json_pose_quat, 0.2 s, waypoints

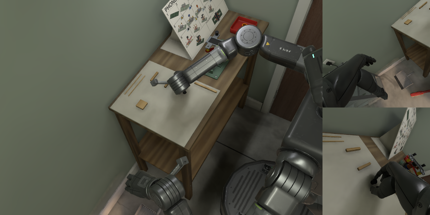R 597 -53 845, 3 -6 -100, 48 -87 6, 15, tips 15 25 125, 15 66 125, 6 44 74, -10 40 66, -21 39 59. L 396 429 987, 0 0 -100, -100 0 0, 96, tips 15 12 123, 21 -106 124, 4 -106 125, -13 -107 122, -28 -104 102. Base. Camera 114 592 1926, 38 -40 -84, -82 -57 -10
{"right": {"position": [0.597, -0.053, 0.845], "rotation": [0.030, 0.968, 0.250, 0.007], "gripper": 0.015, "thumb": [0.015, 0.025, 0.125], "index": [0.015, 0.066, 0.125], "middle": [0.006, 0.044, 0.074], "ring": [-0.010, 0.040, 0.066], "little": [-0.021, 0.039, 0.059]}, "left": {"position": [0.396, 0.429, 0.987], "rotation": [0.001, 0.707, -0.707, 0.000], "gripper": 0.096, "thumb": [0.015, 0.012, 0.123], "index": [0.021, -0.106, 0.124], "middle": [0.004, -0.106, 0.125], "ring": [-0.013, -0.107, 0.122], "little": [-0.028, -0.104, 0.102]}, "base": [0.000, 0.000, 0.000]}

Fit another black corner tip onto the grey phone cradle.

{"right": {"position": [0.598, -0.053, 0.845], "rotation": [0.031, 0.968, 0.250, 0.007], "gripper": 0.013, "thumb": [0.015, 0.027, 0.125]}, "left": {"position": [0.396, 0.429, 0.988]}}
